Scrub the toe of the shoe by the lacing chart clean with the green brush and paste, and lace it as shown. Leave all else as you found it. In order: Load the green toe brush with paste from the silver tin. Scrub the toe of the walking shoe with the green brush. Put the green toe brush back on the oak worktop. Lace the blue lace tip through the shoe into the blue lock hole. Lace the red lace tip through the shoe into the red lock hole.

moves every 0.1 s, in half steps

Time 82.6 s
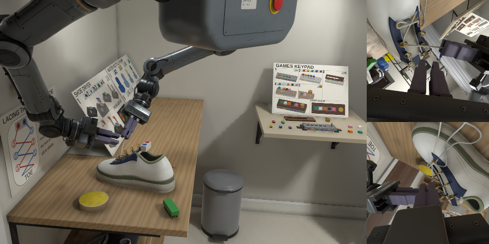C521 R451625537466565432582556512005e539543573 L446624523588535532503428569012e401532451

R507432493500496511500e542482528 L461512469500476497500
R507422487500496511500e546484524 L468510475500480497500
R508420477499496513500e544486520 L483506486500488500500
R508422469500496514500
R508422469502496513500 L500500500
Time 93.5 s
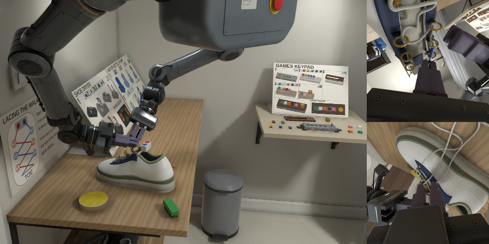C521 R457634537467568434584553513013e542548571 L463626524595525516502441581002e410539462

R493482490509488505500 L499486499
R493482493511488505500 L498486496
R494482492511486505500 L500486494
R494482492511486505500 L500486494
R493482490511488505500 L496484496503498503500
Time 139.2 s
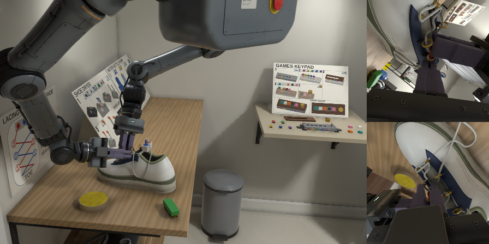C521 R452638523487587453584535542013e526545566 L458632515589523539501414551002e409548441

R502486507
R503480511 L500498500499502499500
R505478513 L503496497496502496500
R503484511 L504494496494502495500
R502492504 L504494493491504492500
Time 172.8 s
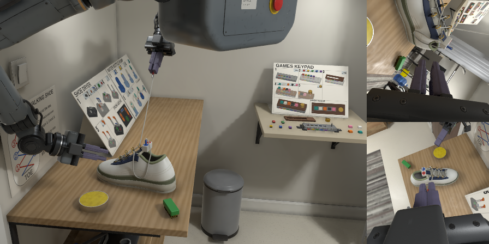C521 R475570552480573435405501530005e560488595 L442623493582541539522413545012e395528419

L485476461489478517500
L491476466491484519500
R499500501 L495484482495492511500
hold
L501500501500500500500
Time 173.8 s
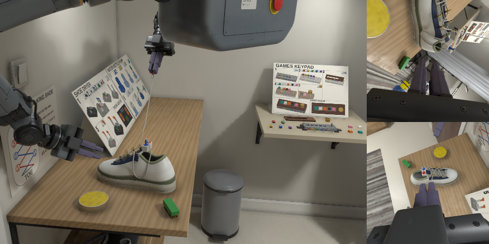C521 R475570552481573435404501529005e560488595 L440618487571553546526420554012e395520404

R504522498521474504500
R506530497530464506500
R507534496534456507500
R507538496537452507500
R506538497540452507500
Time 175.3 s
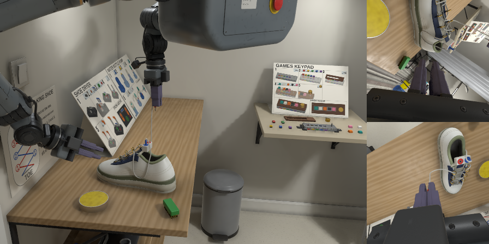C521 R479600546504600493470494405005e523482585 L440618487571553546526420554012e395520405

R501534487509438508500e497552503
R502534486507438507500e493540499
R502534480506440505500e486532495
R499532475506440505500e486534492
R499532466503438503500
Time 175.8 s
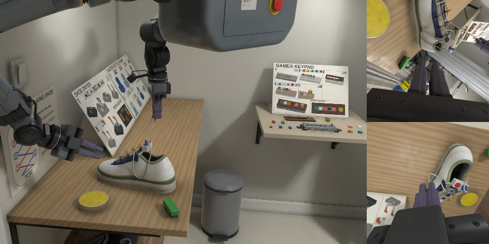C521 R480610541500600500528500404005e520494584 L440618487571553546526420554012e395521404

R493528461501440501500
R493522461500448500500
R492516462500458500500
R489514456500476500500
R486510451500492500500
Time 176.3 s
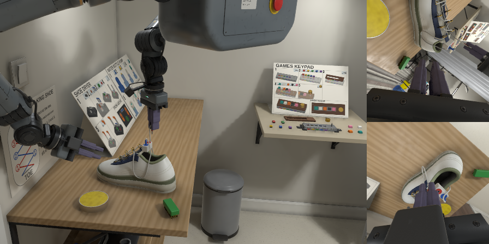C521 R477615529500600500562500421005e510498577 L440618487571553546526420554012e395520405

R485506455
R488504466
R494502483
hold
R500500500
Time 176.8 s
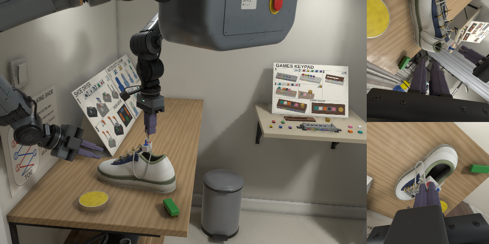C521 R475616523500600501562500421005e505500572 L440618487571553546526420554012e395520405

hold
hold
hold
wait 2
R500504497497498500500
R501508496496498502500
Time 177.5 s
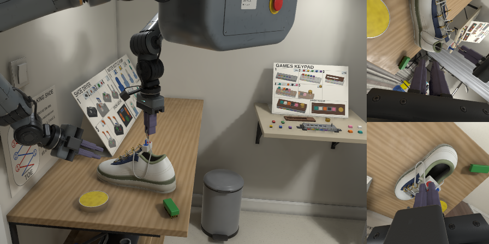C521 R475616523500600500562500422005e505500572 L440618487571553546526420554012e395520404

R501512496497500503500
R500512497
R500512500
R500510500
R500510500
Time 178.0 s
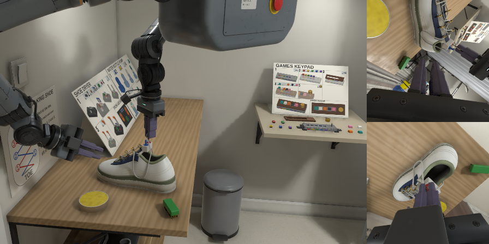C521 R475619522499600498562499422005e506503573 L440618487571553546526420554012e395520404

R500510500
R500512500
R500514500
R500514500
R500516500
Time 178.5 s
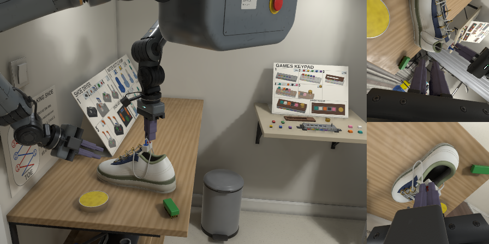C521 R475622522499600498562499422005e506504572 L440618487571553546526420554012e395520405

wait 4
R500502500
R500500500
R500498500
R500496500
R500494500
hold
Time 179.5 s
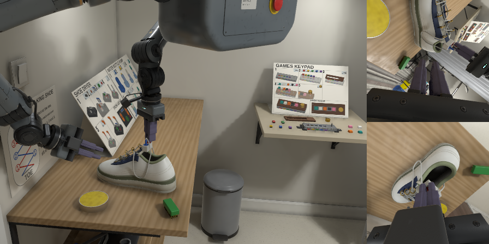C521 R475622522499600499562500422005e506505572 L440618487571553546526420554012e395520404

hold
hold
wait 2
R500502500
R500504500500500500510
R499502501500500500508
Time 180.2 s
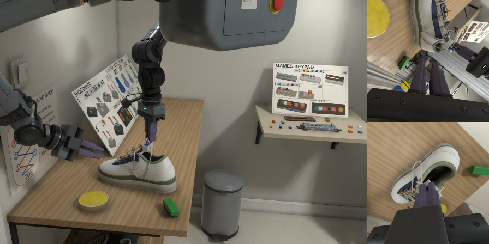C521 R475622522499600498562499422005e506505572 L440618487571553546526420554012e395520404

hold
hold
hold
hold
R500498500
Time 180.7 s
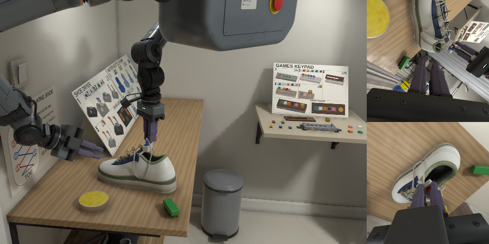C521 R475622522499600498562499422013e506505572 L440618487571553546526420554012e395520404

R500488500
R500474500 L500500500500500500540
R500462506 L500500500500500500540
R499452513500500500540 L500500500500500500540
R496446524500500500540 L500500500500500500540
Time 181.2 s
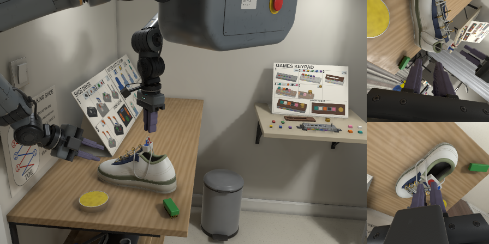C521 R475613524499600498562500422013e507499574 L440618487571553546526420554032e395520404

R493446537500500500540e519446521 L500500500500500500540
R490450551500500500540 L500500500500500500540
R490454557499500499540 L500500500500500500540
R490460557499500499540 L500500500500500500526
R490464551500500500540
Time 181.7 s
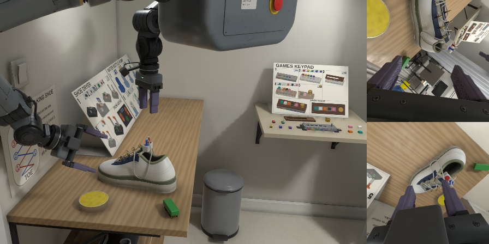C521 R472600538499600498563499422053e515486580 L440618487571553546525420554094e395520404

R491470544500500500540
R493476534500500500536
R496486519
R500496506
hold
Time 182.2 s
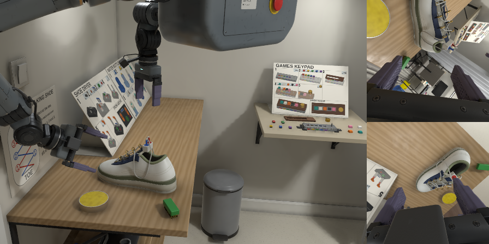C521 R471595545499600498562499422094e519482583 L440618487571553546526420554094e395520404

hold
hold
hold
hold
hold
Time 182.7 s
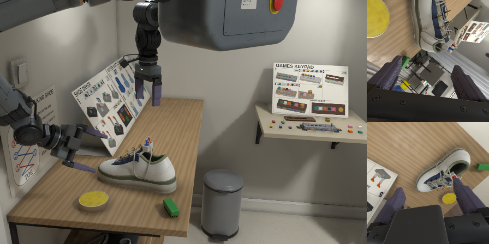C521 R471595545499600498562499422094e519482583 L440618487571553546526420554094e395520404

hold
hold
hold
hold
hold
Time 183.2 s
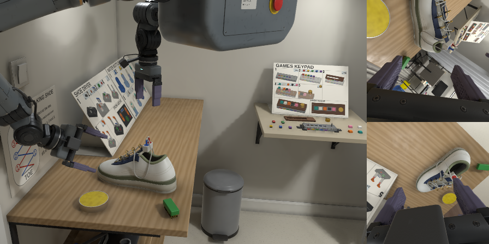C521 R471595545499600498562499422094e519482583 L440618487571553546526420554094e395520404

done
